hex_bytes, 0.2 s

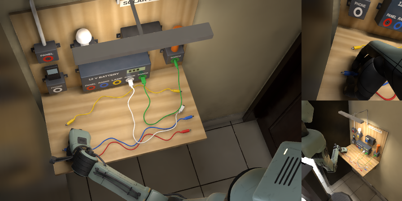R -215 1504 504, -31 95 -1, 6 3 100, 13, tips 22 34 129, 23 79 131, 8 52 89, -14 49 79. Base. Camera 2405, 6 90 43, 100 -7 0

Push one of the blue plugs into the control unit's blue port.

7F780080B7F87FF819E698058128008017E9800800800800800800800800800800
